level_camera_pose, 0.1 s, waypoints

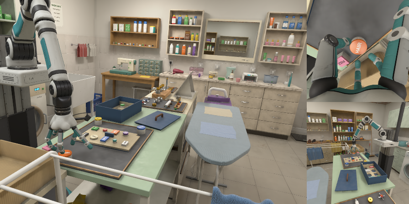R -350 451 816, 1 100 0, -46 1 -89, 63, tips 0 -40 147, 111 -36 131, 23 32 147, -23 32 146, -112 -37 130. Base. Camera 519, 2 27 96, 100 -7 0
R412613454501600500454501411063t500500500i500500500m500500500r500500500l500500500 B500500500

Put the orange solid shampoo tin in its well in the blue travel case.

R412613453501600500454500411063i502499498l499499499
